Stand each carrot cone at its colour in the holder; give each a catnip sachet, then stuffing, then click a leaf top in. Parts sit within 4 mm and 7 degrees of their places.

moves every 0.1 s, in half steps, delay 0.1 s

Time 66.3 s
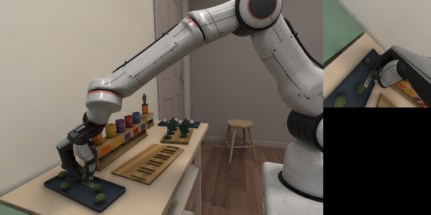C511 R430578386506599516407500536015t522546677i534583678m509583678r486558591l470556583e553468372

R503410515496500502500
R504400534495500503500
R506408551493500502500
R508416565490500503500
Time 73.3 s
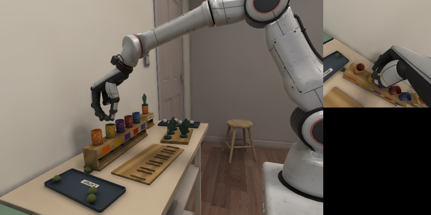C511 R440544433498600498407499537016t522546677i533583678m509584678r486557590l470556582e567462388

R503522502
R503506500503500500500
hold
hold
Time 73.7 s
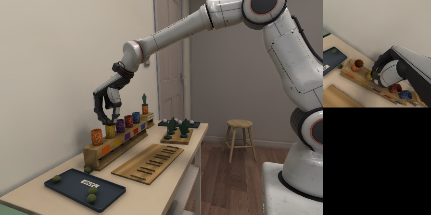C511 R440548434500600499407500537016t522546677i533583678m509584678r486557590l470556582e567462388

hold
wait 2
R501500498
hold
hold
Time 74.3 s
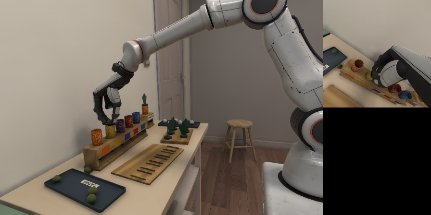C511 R440548434500600499407500537016t522546677i533583678m509584678r486557590l470556582e567462388

hold
R503496500
R503492500t500501500m500499500
R505478494t500499500i500501500m500501500
R506466482t500498500i500502500m500502500
R513464454t500498500i500503500m500503500
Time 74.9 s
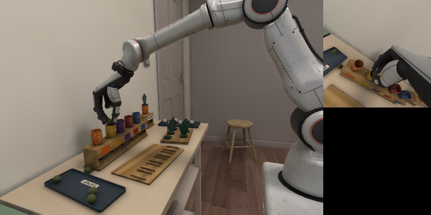C511 R440545433500600499407500537017t522546677i533584678m509585678r486557590l470556582e568461387

R521472428t500497500i500503500m500503500
R523482409t500493500i500508501m500508500r500500502l500500501
R520492404t500489500i500513501m500512500l500500502
R517506401t500487500i500515500m500514500r500500503l500500502
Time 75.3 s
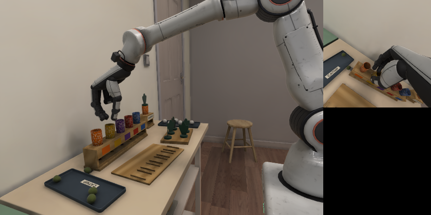C511 R444540417499600500407499537030t521540677i533590678m509592678r486557591l470555582e576457380

R513518403
R509532408l501500501
R505542410
R500550416
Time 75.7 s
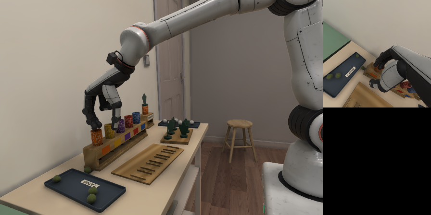C511 R447546396500600500407500537052t521529677i534603678m509603678r486557593l470555584e579456375

R496558421
R494566427
R492568433
R492564443
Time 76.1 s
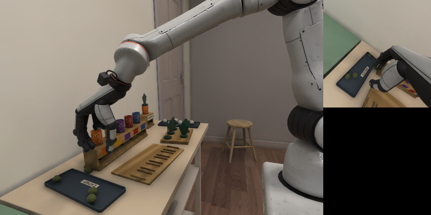C511 R445559379500600500407500537053t521529677i534603678m509604678r486557594l470555584e574458372

R493556454
R493542467
R496528479
R500512490
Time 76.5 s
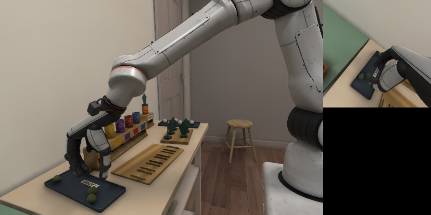C511 R443570370500600500407501537053t521529677i534603678m509604678r486557594l470555584e568460370

hold
hold
hold
hold
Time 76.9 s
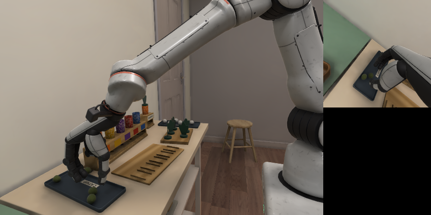C511 R443571369500600499407500537053t521529677i534603678m509604678r486557594l470555584e568460370

hold
hold
R503496502
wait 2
R502498501
hold
R502510501t500508499i500495500m500493499
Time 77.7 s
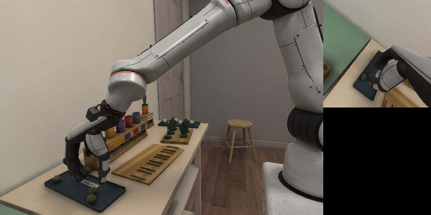C511 R443571369500600499407500537053t521529677i534603678m509604678r486557594l470555584e568460370

R503534500t500514499i500489500m500488499
R504546498t500513500i500489500m500487500
R501538498t500510500i500488500m500488500
R500520500t500509500i500488500m500489500
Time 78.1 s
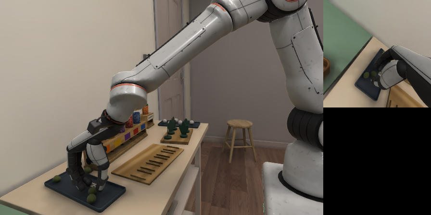C511 R443579369500600499407501537025t522543677i534591678m509589678r486557594l470555584e565462370

R503508502t500508500i500495500m500495500
Rt500503500i500495500m500496500
Rt500499499i500499499m500499499r500500499
R502500501500502500500r500500498l500500498
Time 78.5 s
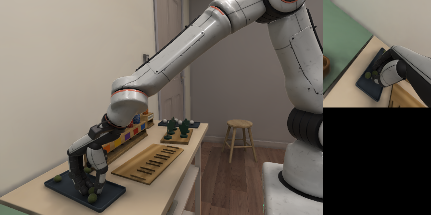C511 R443580369500600499407500537015t522547677i534584678m509583678r486557593l470555584e564462370

Rr500500497
R502488501t500501500
R503470502l500501499
R499448517499504502500
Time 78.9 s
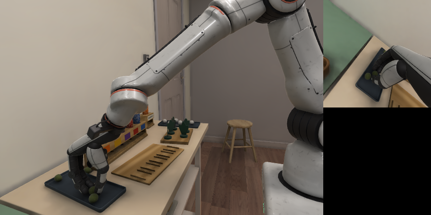C511 R443578369500600499407500538016t521546676i534584677m509583677r486557591l470556582e565461370

R492432539500512500500
R487424558500518500500
R487424568500522500500
R487426574500524500500r499500499
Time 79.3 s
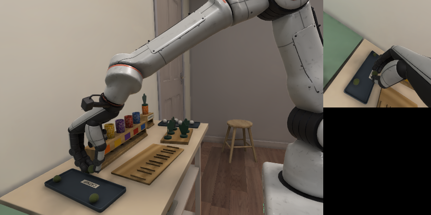C511 R441563380500600499412500548016t521546676i534584677m509583677r486557591l470556582e569460372

R485428580501524498500
R484436582501526498500
R481442585502526501500
R481450589502528501500
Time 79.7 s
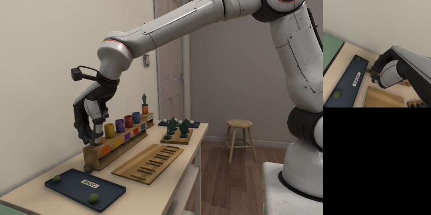C511 R437549397500600498423501564016t521546676i534584677m509583677r485557590l469556582e567461375

R483460589503528500500
R485474580503524500500
R488490564502520501500
R491508541502512501500
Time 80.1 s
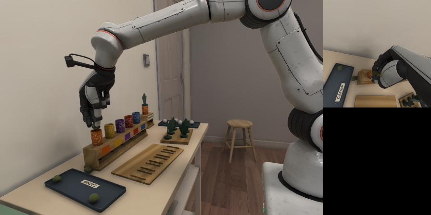C511 R433544414500600498436501577016t521546676i534584677m509583677r485557590l469556582e560464379

R498520519503506500500
R502522504
hold
Rm500500501
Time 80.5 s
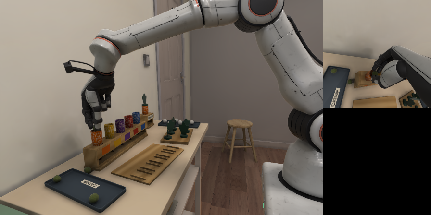C511 R432548417500600499438501578016t521546676i534584677m509583677r485557590l469556582e558465379

hold
Rm500499500
hold
Rt500499500m500500499
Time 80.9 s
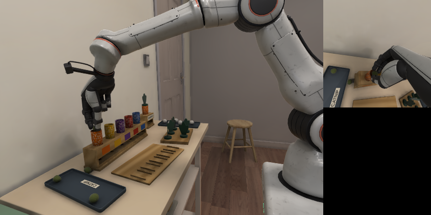C511 R432548417500600500438500578016t521546676i534584677m509583678r485557590l469556582e558465379

R502498501i500501500m500501500
Rt500498500i500502500m500503500
Rt500497500i500503500m500503500
Rt500494500i500507500m500508500r500500501l500500501
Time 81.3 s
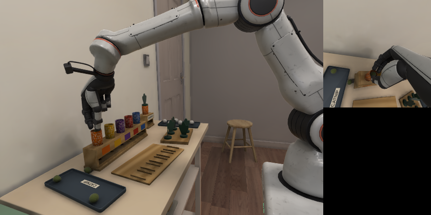C511 R432548417500600500438500578020t521544676i534585677m509586678r485557590l469556582e558465379

Rt500489500i500512500m500513500r500500502l500499502
Rt500486500i500516501m500516500r500500503
Rt500490500
Rl501500501
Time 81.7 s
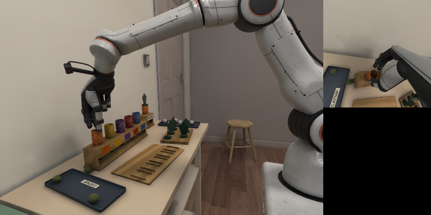C511 R432548417500600500438500578050t521530676i534602678m509602678r486557593l469555584e558465379

Rr500500501
hold
hold
hold
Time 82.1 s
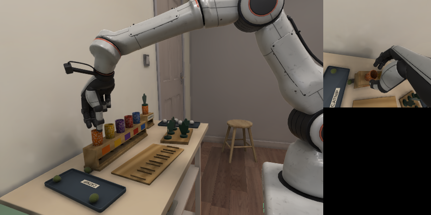C511 R432548417500600500438500578053t521529676i534603678m509604678r486557594l470556584e558465379

R503494500
R503490500
R504482495
R508478483497500500500
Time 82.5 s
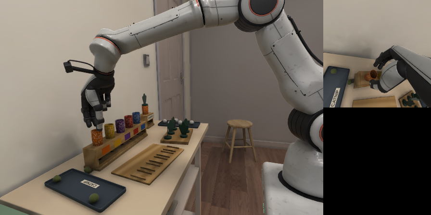C511 R432546416500600500438500578053t521529676i534603678m509604678r486557594l470556584e559465379

R513480462
R518490435497500498500
R521504415497500495500
R523512409495500496500
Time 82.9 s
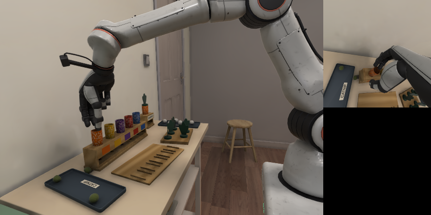C511 R436544403501600497438503578053t521529676i534603678m509604678r486557594l470556584e562463376

R525522407494500495500
R525528410494500495500
R523534413494500495500
R524542415494500495500
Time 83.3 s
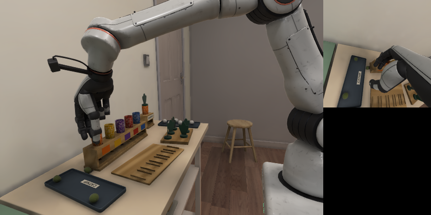C511 R441550383504600494438507579053t521529676i534603678m509604678r486557594l470556584e564462371

R523548419494500495500
R521552425
R519556434494498498500
R514556450
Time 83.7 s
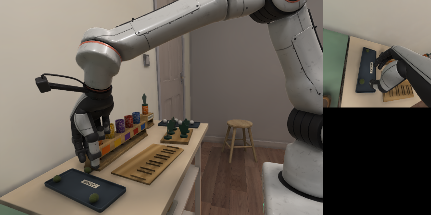C511 R445562366506599491439511578053t521529676i534603678m509604678r486557594l470556584e563463366

R511550470497500498500
R507540485
R504524495
hold
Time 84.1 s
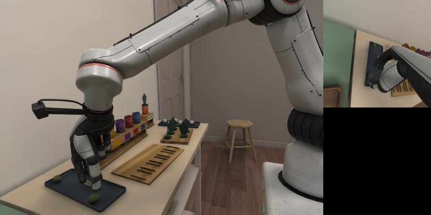C511 R446571362508599490439513578053t521529676i534603678m509604678r486557594l470556584e560464365

hold
hold
R503520500t500506500i500494500m500495500
R503542500499498502500t500511500i500488500m500489500
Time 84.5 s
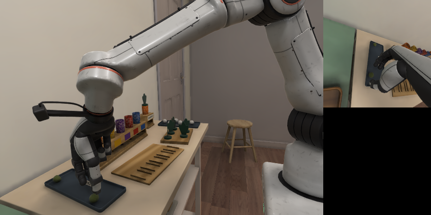C511 R446573362508599490439513578051t521530676i534602678m509603678r486557594l470556584e560464365

R504546498t500512500i500487500m500488500
R503528500t500510500i500487500m500488500
R503514500t500509500m500488500
Rt500510500i500493499m500495500
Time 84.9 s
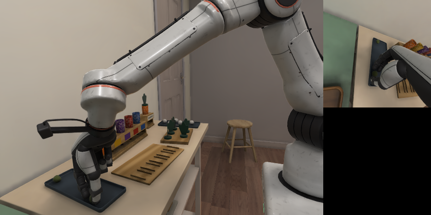C511 R446580361507599489438513577020t521544676i534586679m509587678r486557594l470556584e557466364

Rt500504500i500495500m500495500
R502498501t500499500i500498500m500499500
Rm500497499r500500498l500500499
R502496501t500500499i499500499m500499499l501500498
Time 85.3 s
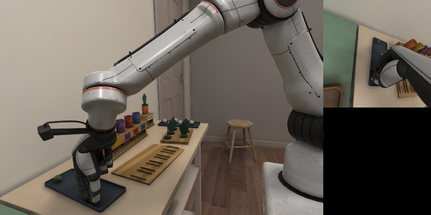C511 R446581361507599489438513577016t521546677i534582678m509584678r486557593l470556584e557466364

R502480504t500503499i500498499m500497499r500500497
R506462512500502500500m500498500l501500498
R516448535502504501500i500498500
R524446560502506501500
